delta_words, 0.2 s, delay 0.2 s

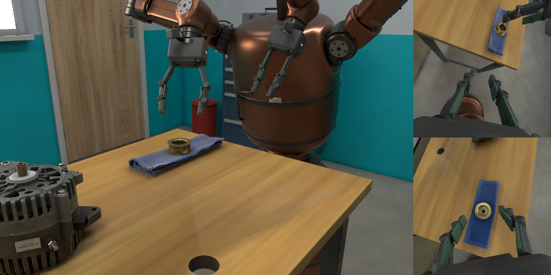R -65 222 885, -11 88 -47, -97 0 22, 90. L 169 200 1034, -43 86 -26, -77 -19 61, 40. Camera 1103, 0 32 95, 100 0 0

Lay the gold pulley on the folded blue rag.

R right 8 up 42 away 33 tipaway 0 L right 0
